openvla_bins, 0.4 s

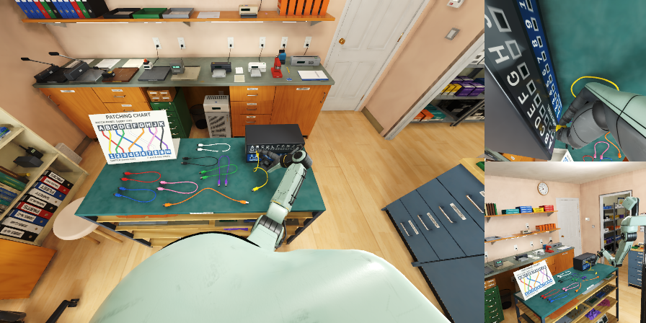R 97 -39 910, -75 -49 45, -5 72 70, 1, tips 19 38 150, 22 63 151, 8 54 76, -13 52 67. Base. Head -31 52. Camera 1676, 0 -62 -79

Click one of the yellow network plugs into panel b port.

127 124 131 128 128 128 0 128 128 128 128 128 128 128 128 128 128 128 128 128 128 128 128 128
